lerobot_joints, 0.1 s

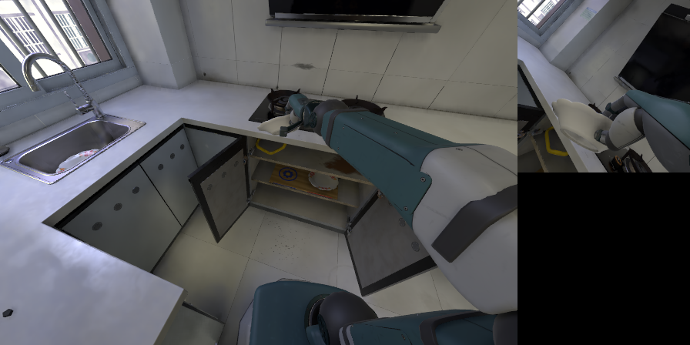R joints -13 -14 118 8 0, 557 127 980, 52 11 -85, 83 19 53, 0, tips 14 40 123, 24 53 124, 5 54 124. Torso joints 319. Base. Head 6 46. Camera 20 181 1273, 69 7 -72, 10 -100 0
{"j1.pos": -12.6, "j2.pos": -14.2, "j3.pos": 117.5, "j4.pos": 7.5, "j5.pos": -0.2, "grip.pos": 0, "thumb_x.pos": 13.5, "thumb_y.pos": 39.7, "thumb_z.pos": 122.6, "index_x.pos": 24.0, "index_y.pos": 52.7, "index_z.pos": 123.6, "middle_x.pos": 5.4, "middle_y.pos": 54.1, "middle_z.pos": 124.2, "t1.pos": 319.4, "forward.pos": 0.0, "left.pos": 0.0, "turn_left.pos": 0.0, "pan.pos": 5.7, "tilt.pos": 45.8}

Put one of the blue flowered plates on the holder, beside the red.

{"j1.pos": -12.4, "j2.pos": -13.5, "j3.pos": 126.2, "j4.pos": -2.1, "j5.pos": -0.3, "grip.pos": 0, "thumb_x.pos": 14.8, "thumb_y.pos": 53.2, "thumb_z.pos": 117.8, "index_x.pos": 21.2, "index_y.pos": 43.7, "index_z.pos": 119.2, "middle_x.pos": 5.2, "middle_y.pos": 42.9, "middle_z.pos": 117.8, "t1.pos": 319.4, "forward.pos": 0.0, "left.pos": 0.0, "turn_left.pos": 0.0, "pan.pos": 5.5, "tilt.pos": 45.9}
